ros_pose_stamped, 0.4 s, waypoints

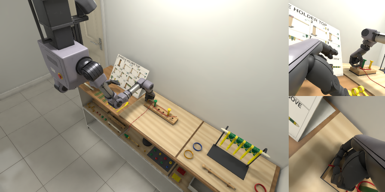R 505 -320 851, -34 -4 -94, 93 10 -34, 0, tips 16 37 109, 21 50 110, 5 44 67, -12 42 59, -27 39 54. L 378 -13 897, 3 -93 -36, -86 15 -48, 96, tips 15 12 123, 26 -105 124, 5 -106 125, -16 -106 122, -40 -102 103. Base. Camera -446 -991 2012, 58 43 -69, 65 -76 7
right_pose: {position: {x: 0.5047, y: -0.3205, z: 0.8510}, orientation: {x: -0.657, y: -0.733, z: 0.130, w: 0.116}}
right_gripper: {position: 0.0000}
right_thumb: {thumb_x: 0.0159, thumb_y: 0.0368, thumb_z: 0.1087}
right_index: {index_x: 0.0211, index_y: 0.0503, index_z: 0.1098}
right_middle: {middle_x: 0.0050, middle_y: 0.0440, middle_z: 0.0669}
right_ring: {ring_x: -0.0116, ring_y: 0.0417, ring_z: 0.0595}
right_little: {little_x: -0.0274, little_y: 0.0388, little_z: 0.0538}
left_pose: {position: {x: 0.3781, y: -0.0134, z: 0.8969}, orientation: {x: 0.418, y: -0.710, z: 0.498, w: 0.270}}
left_gripper: {position: 0.0960}
left_thumb: {thumb_x: 0.0151, thumb_y: 0.0120, thumb_z: 0.1231}
left_index: {index_x: 0.0259, index_y: -0.1054, index_z: 0.1244}
left_middle: {middle_x: 0.0050, middle_y: -0.1062, middle_z: 0.1253}
left_ring: {ring_x: -0.0161, ring_y: -0.1063, ring_z: 0.1217}
left_little: {little_x: -0.0397, little_y: -0.1020, little_z: 0.1032}
base: {forward: 0.0000, left: 0.0000, turn_left: 0.000}

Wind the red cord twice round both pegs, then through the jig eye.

right_pose: {position: {x: 0.4892, y: -0.2924, z: 0.8527}, orientation: {x: -0.652, y: -0.740, z: 0.124, w: 0.108}}
right_gripper: {position: 0.0005}
right_thumb: {thumb_x: 0.0159, thumb_y: 0.0415, thumb_z: 0.1065}
right_index: {index_x: 0.0211, index_y: 0.0470, index_z: 0.1078}
right_middle: {middle_x: 0.0050, middle_y: 0.0441, middle_z: 0.0671}
right_ring: {ring_x: -0.0116, ring_y: 0.0413, ring_z: 0.0604}
right_little: {little_x: -0.0274, little_y: 0.0386, little_z: 0.0543}
left_pose: {position: {x: 0.3781, y: -0.0131, z: 0.8968}, orientation: {x: 0.418, y: -0.710, z: 0.498, w: 0.270}}
left_thumb: {thumb_x: 0.0150, thumb_y: 0.0120, thumb_z: 0.1231}
base: {forward: 0.0000, left: 0.0001, turn_left: 0.000}
